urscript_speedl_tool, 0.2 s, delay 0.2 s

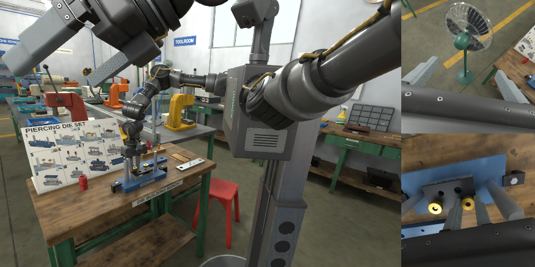R -299 456 851, 0 100 0, -65 0 -76, 23. L -169 6 255, -80 60 -3, 8 15 99, 110. Base. Camera 536, 2 29 96, 100 -6 0

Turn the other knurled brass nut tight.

speedl(in_tool([0.000, 0.000, 0.000, 0.01, -0.01, 2.07]), a=5) # right
rq_move(226) # right
speedl(in_tool([0.000, 0.000, 0.000, 0.00, 0.00, 0.00]), a=5) # left
rq_move(0) # left
set_base([0.000, 0.000, 0.00])
